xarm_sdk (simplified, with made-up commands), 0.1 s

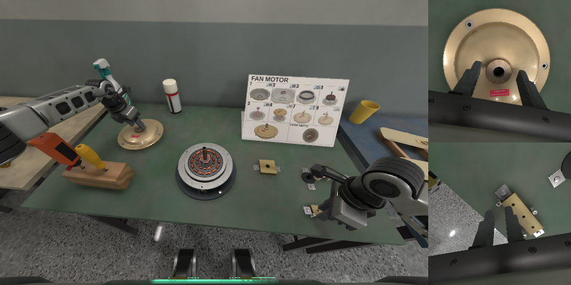R 238 -313 56, 0 0 -100, 84 -55 0, 19. L 607 349 60, 23 -10 -97, -39 -92 0, 58. Base. Head 0 49. Camera 118 0 496, 66 0 -75, 0 -100 0
right.set_servo_cartesian([237.9, -313.3, 55.9, 179.9, -0.1, 56.9])
right.set_gripper_position(144)
left.set_servo_cartesian([607.4, 349.3, 59.8, 180.0, -14.8, -22.9])
left.set_gripper_position(450)
base.move(0.0, 0.0, 0.0)
head.move(-0.1, 48.6)

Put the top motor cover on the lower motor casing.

right.set_servo_cartesian([237.9, -313.3, 55.8, 179.9, -0.1, 56.9])
left.set_servo_cartesian([607.4, 349.3, 50.8, 180.0, -14.9, -22.9])
head.move(0.0, 48.5)
